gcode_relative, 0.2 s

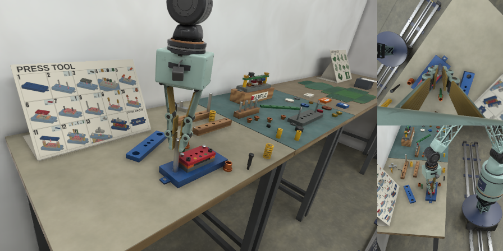R 711 80 971, -1 0 -100, 100 7 -1, 14. Base. Camera 491 623 1292, 31 -85 -42, -92 -38 10

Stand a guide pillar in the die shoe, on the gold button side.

G91 G1 X0.3 Y0.0 Z-9.3 A0.0 B0.0 C0.0 S7.9
